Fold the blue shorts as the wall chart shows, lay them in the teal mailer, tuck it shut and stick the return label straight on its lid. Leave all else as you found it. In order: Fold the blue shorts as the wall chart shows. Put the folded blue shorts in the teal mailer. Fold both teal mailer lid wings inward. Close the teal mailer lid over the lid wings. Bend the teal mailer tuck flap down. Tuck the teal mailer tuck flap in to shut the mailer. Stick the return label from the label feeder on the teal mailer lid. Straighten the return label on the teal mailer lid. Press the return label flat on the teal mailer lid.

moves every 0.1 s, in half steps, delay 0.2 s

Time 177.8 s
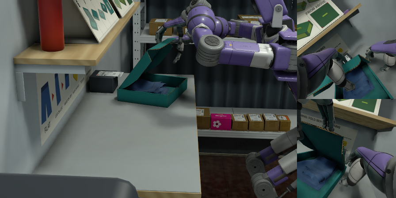C519 R528633772462588471408464514051t515514624i521580626m504580626r487580622e621609838 L527610745483598507592518465072t515497625i521410626m504410625r488409622e560598664

R503506490
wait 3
Ri501499499
hold
L502498499
hold
hold
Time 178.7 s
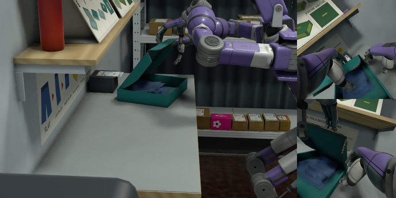C519 R528634770462588471408465514051t515513624i521580625m504580626r487580622e620609837 L527610745483598507592518465072t515497625i521410626m504410625r488409622e560599664

Ri501500501
hold
hold
hold
R499502498
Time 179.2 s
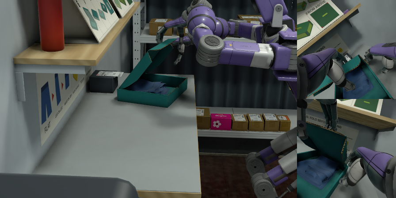C519 R529634770462588471408465514051t515513624i521580626m504580626r487580622e620609837 L528610745483598507592518465072t515497625i521410626m504410625r488409622e560599664

R498502494 L502502499
R500504490 L503502498
R500506490 L505504497
R503506493 L508506497
R504506495i499500500 L508508497
R504506495 L508508497
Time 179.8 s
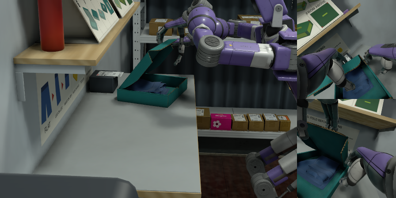C519 R529635769462588471408464514051t515513624i522580626m504580626r487580622e619609837 L528610745483598507592518465072t515497625i521410626m504409625r488409622e560599663

R502506496 L508508497
R503508498 L508508497
R503508498i501500500 L508508497
R503506498 L508510497
R503506498i501500499 L509510496
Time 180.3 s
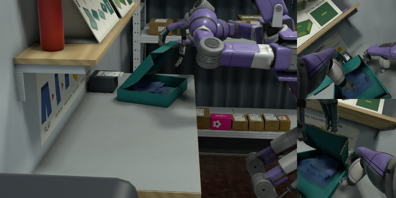C519 R530637768462588471408464514051t515513624i520580626m504580626r487580622e619610837 L531612744483598507592519465073t515497625i521409625m504409625r488409622e560601662

R503506498 L509510496m500502500e500498490
R498498501 L497498502e500498503
Ri501500500 L494498502i500504500m500504501r499501500
R497496500
Ri501500501 Li500503500m500503500
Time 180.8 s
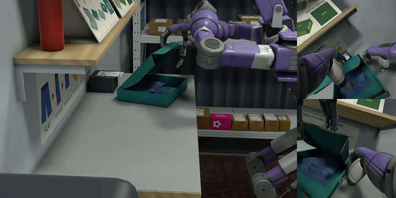C519 R530637768462588471408464514051t515513624i521580625m504580626r487580622e620610837 L531613744483598507592519465074t515497625i521408625m504408625r488409622e560601662

Lm500503500
Ri501501501
Lm500503500
R499498498 L498498501r501499500
R496492501 L491492504499502498500
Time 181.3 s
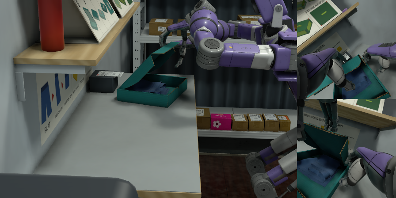C519 R530637768462588470408464514051t515513624i521579626m504580626r487580622e619610837 L531613743483598507592519465073t515497625i521409625m504409625r487409622e560601662

R494486502i500502500 L482486503499504498500
R494486502 L478486496499504498500i500501501
R496490501 L479490488499504498500i500499500
R497494500 L482496478499506498500m501500500
L485500472499508496500i500499500m500499500
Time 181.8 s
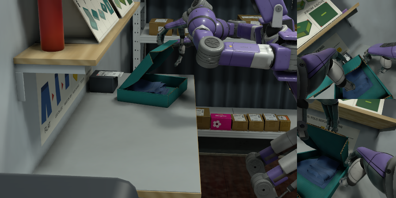C519 R529635768462588471408465514051t515513624i521580626m504580626r487580622e619610837 L527610743484599506591517462071t515497625i521411626m504411625r488409622e560599662

L486500466499510496500i500499500
L483500463498510497500m500499500
L482500457498512497500m500499500
L477500450499514496500t500501500m500499500
L472500444498516494500
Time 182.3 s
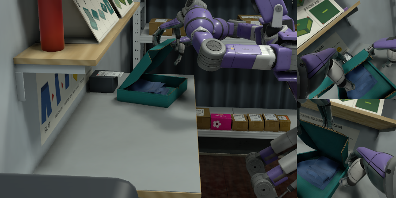C519 R528634768462588470408465514052t515513624i521580626m504580626r487580622e619609837 L523610735488599506588514454073t515497625i521409625m504410625r488408622e561602654

Ri500500499 L472502439497518495500
L472502439498522497500
L468502437498524497500e512504462
L467502440497526495500e513500466
L467504443497528495500
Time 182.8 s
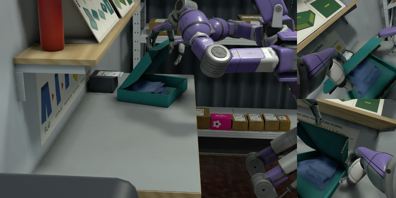C519 R528634768462588470408465514052t515513624i521580625m504580626r487580622e619609837 L516610719493600506579509439074t515498625i521409625m504409625r488408622e564604642

Ri500500501 L467504443495530496500
L466504448495528496500i500501500r500502500
L468504459494524495500t500495500i500504500m500502500r500506500
L473506472491520494500t500492501i500505501m500503500r500502500
L476508490491514494500t500493500i500505500r500504500
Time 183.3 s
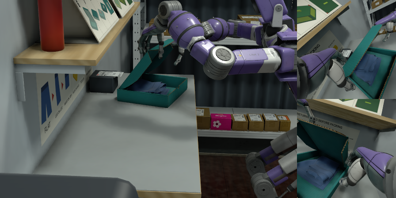C519 R529634768462588471408464514051t515513624i521580625m504580626r487580622e619609837 L506611704498600503561503421073t515498625i521409625m504409625r488410622e565603640

L480510502491508494500t500495500i500504500m500503500r499504500
Ri501501500 L483512507489504495500t500497500i500504500r500505500
L486512508489502495500t500496500i500504500m500504500r500505500
L488512511492498496500t500496500i500504500m500504500r500504500
L489512512493498497500t500496500i500504500m500504500r500504500
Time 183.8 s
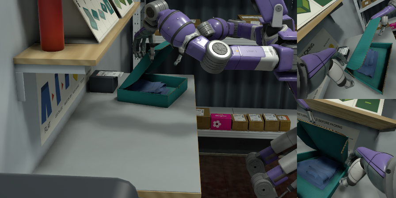C519 R529634768462588471408465514051t515513624i521580625m504580626r487580622e619609837 L501614703504600494552493415059t515489625i521415626m504414625r488417622e562599649

L489512512t500496499i500505500m500504500r500504500
Ri501502500 L492514513t500495499i500505500m500504500r500505500
L495512513t500503500i500500499m500501500r500498500
L496510515i500498500
L498506514t501504500
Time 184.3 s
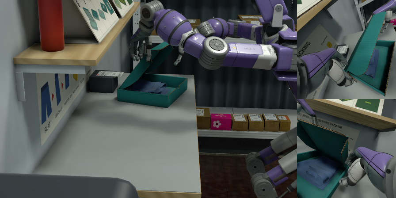C519 R529634768462588471407465514051t515513624i521580625m504580626r487580622e619609837 L499617706506599491553489416047t515483624i521422625m504420625r488423622e561599653

L501504512t501502500
L503502510t502500500
L503502508
Lt502498500
Lt503497500
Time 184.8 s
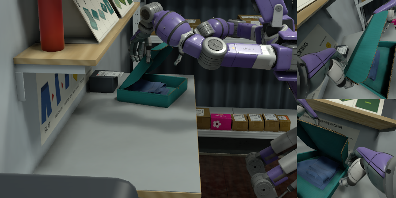C519 R529634768462588471408465514051t515513624i521580625m504580626r487580622e619609837 L498618709506599491553489416055t513490624i521419625m504419625r488420622e561599655

Lt503496500
Ri500501500
Lt504496500
Lt504495500
R500502500 L502502503501498502500
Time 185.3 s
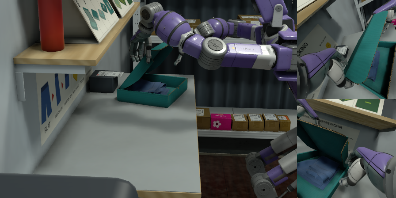C519 R529634768462588471408465514052t515513624i521580625m504580626r487580622e619609837 L499618709506599491552489416055t514489624i521419625m504419625r488420622e561599655

R502506499 L506504501502498503500t503495500
R503508498 L509508499502500506500
R503510498 L509510499503500508500t503495500
R504510499 L509510499503500508500t503495500
R504512499 L509510499503500508500
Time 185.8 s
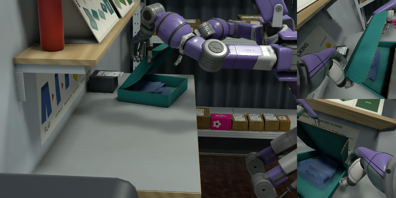C519 R529635768462588470408464514052t515513624i521580625m504580626r487580622e619610837 L500619709502600492553492416054t515488624i521419625m504419625r488420622e562602651

R503512498 L509508499503500508500t503494500
R502510499 L509510499503498508500
R502510499 L509510499503498508500
R503510500 L509510499503500508500
R504510499 L510510500503500508500t502495500
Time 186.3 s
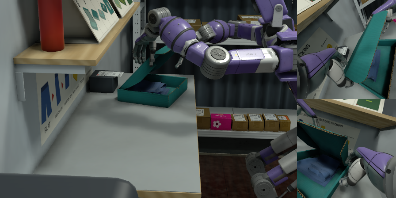C519 R530638768462588471408464514052t515513624i521581625m504580626r487580622e620611837 L502621708495600495554498416052t515487624i521419625m504419625r488420622e563607644

R503510498 L508510501503500508500
R502512499 L507510500503500508500
R502512499i501499501 L508510497503500508500e510508476
R502510499 L509512499503500508500
R502510499 L509512499503498508500t502497501
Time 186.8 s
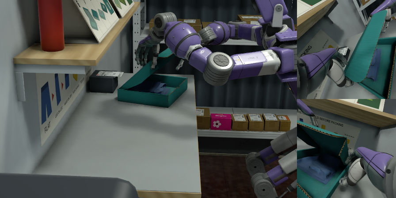C519 R531641767462588471408464514052t515513624i521581625m504580626r487580622e620612837 L504623707488599498553504415051t515486624i521419625m504419625r488420622e566610639

R502510499 L507512500502498506500
R502510499i500500499 L507510500502500506500
R502510499 L507512500503500508500t502497500
R502510499 L509512499503500508500
R502510499 L507512500503500508500
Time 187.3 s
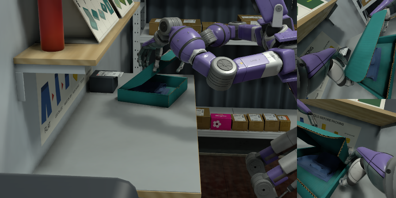C519 R532643767462588470408465514051t515513624i521580626m504580626r487580622e620613837 L506626706482598500553510416052t515486625i521419625m504419625r488420622e568614634

R500512500 L507512500503500508500i500501500
R500510500 L507510500502500506500t502498500
R500506500 L504508499t502498499
hold
Li501501500
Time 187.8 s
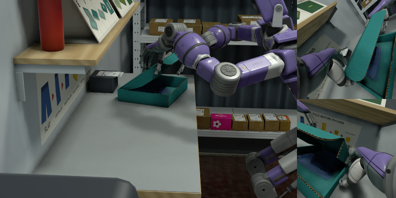C519 R532646767462588471408464514051t515513624i521580625m504580626r487580622e621613837 L507628706475597503552516416052t515486625i521419625m504419625r488420622e571617630

Ri501501500 Lt501499500
R501500502 L500500500
R502500503 L503496493496498498500
R502500506 L506492484491496494500t501499500
R501500509i500501501 L507488483487496492500t501500500
R501500512 L510486483486496490500i500503500
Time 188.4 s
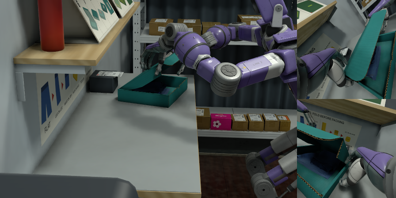C519 R532646768462588471408465514052t515513624i522580625m504580626r487580622e622613837 L508628704477597500553512416052t516485624i522418626m504419625r488420622e570616630

R500500514i499499500 L514484485486496490500t499501501
R498500518i499499500 L520480486484496492500t499499500i500502500m500501500r500502500
R493502525503496500500 L526480489485496493500t499500500i500504500r500501500
R485504530506494498500m500501500r500501500 L530480494487494492500m500502500
R477504536507494500500 L528486498489490491500t500496500i500502500
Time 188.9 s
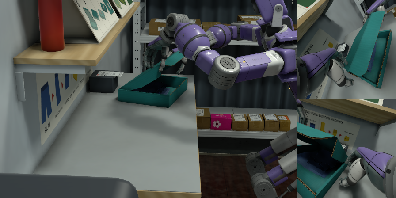C519 R532646772462588471407464512052t515513624i521580626m504580626r487580622e625612839 L513623700485598486557497418051t515485624i521418626m504420626r488421622e569609631

R470506541507492500500t500499500i500501500 L528494505490486490500t500491499i500505499m500502499r500501500
R466508541510490500500 L528498519496482491500t501484498i500509499m500504499
R462510537512490499500r500501500 L527500532499480491500m500505499r500502500
R460510526512490499500 L528500539500478493500t499507501i500501501m500500501r500501500
R456510521513488498500t500499500m500501500 L527502545504476495500t499511502i500499501m500499501r500501500
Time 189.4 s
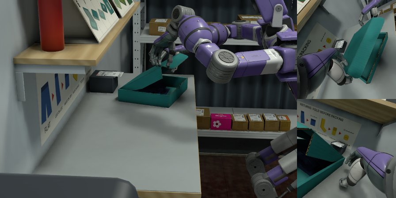C519 R524648783465591475406465502053t515513624i521581626m504581626r487581621e625611839 L521621703495598479567487427032t516472623i521425625m504425625r488422622e567605636

R455510512513488498500e461496486 L529506551506478498500t499510501i501498500r500501500
R451510507512490499500i500501500e457492484 L530512552508480501500t500503500i501500500
R446512504510490497500e452498480 L531516554511480502500i501501500r500501500e492504523
R446514504510492497500t500499500r500501500e448502475 L530518552512482504500t500499500i500502500m500501500r500501500
R448514503510492497500 L530516552512484506500
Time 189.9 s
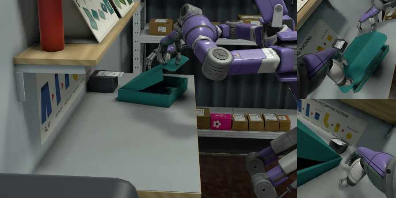C519 R511651786470594482406468488055t515512624i521582626m504582625r487582621e614611835 L529623716500599485581491442044t515482624i521423626m504424625r488423622e564606643

R460512502510492497500 L527518549512486506500t500499500r500501500
R470512499509492499500 L525518546511488505500i500502500
R479510495507494500500 L523516540511488505500t500499500i500501500r500501500
R484508484507494500500 L524516537509490506500i500502500m500501500
R490506475506494498500 L520516532509490506500
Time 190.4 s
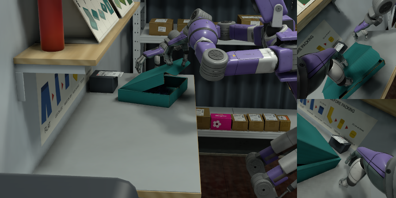C519 R501655786473596488407471478055t515511624i521582626m504582625r487583621e604611829 L536627729496600495588501453042t515481624i521425625m504425625r488424622e562609650

R492504469506494498500 L519516531508490504500
R493504466504496499500 L518516529508492504500
R495504465504496499500 L514514527508492504500i501501500
R497502468503496498500 L512512521505494504500
R498500480 L508508511i500499500
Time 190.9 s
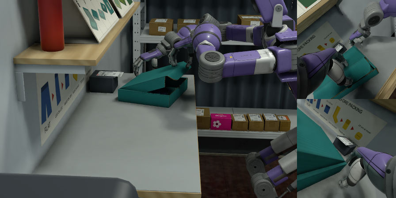C519 R499656778475596492408474472055t515511624i521582626m504582625r487583621e599611826 L541631738491600503592509462040t515481624i521426625m504425625r488425622e561612656

L502502503500498500500m500501500
hold
hold
R504500499 L498504501502500503500
R508500497 L497506502505500507500m500502500
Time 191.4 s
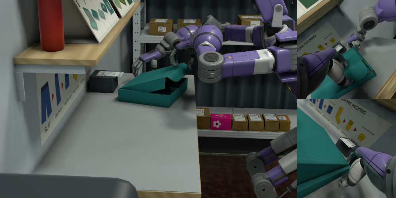C519 R498656776476597492408475471055t515511624i521582626m504582625r487583621e597611824 L542632739490599503592510463041t515481624i521425625m504425625r488425622e561613658

R508500497 L498508501505500511500
R506500498 L502508499505500518500
R504500499 L500510497508500521500m499499500
R504500499 L499510498509500523500
L500510500509500523500m500499500e505512482
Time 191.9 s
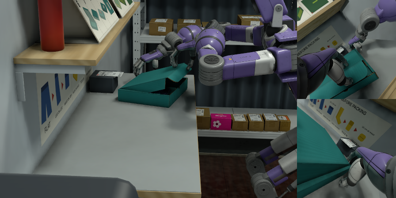C519 R500656775476597492408474471055t515511624i521582626m504582625r487583621e598611825 L541634740477597509590524464040t515481624i521425625m504427625r488425622e562616655

Ri500500499 L498510501509500523500
L496512501507500520500
L494514502506500515500
Ri501499500 L492514503505500514500t500497500
Ri501498500 L491512501505500511500
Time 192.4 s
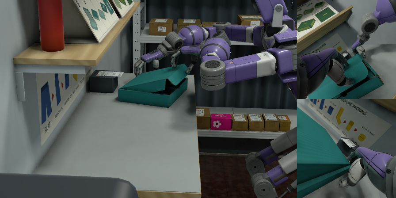C519 R501656775476597492408475471056t515511624i521583625m504582625r487583621e598611825 L540636740460590516584543467043t515483625i521425625m504426625r488425622e563620652

Lt500495500
L496504501t500494499
Lt500493499
Ri500497500 Lt500493499
Lt500493499
hold
